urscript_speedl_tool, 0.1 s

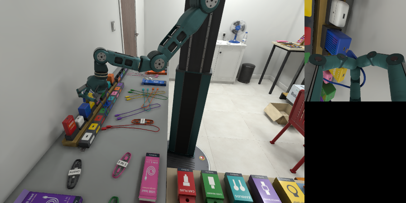R -341 412 697, -71 70 5, -67 -69 28, 1, tips 0 -5 134, 9 5 136, -9 5 137. Base. Camera 580, 1 53 85, 100 -1 0

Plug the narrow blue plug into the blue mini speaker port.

speedl(in_tool([-0.005, -0.021, 0.076, -0.19, -0.01, -0.51]), a=5)
rq_move(255)
set_thumb([0.000, 0.000, 0.000])
set_index([0.000, 0.000, 0.000])
set_middle([0.000, 0.000, 0.000])
set_base([0.000, 0.000, 0.00])
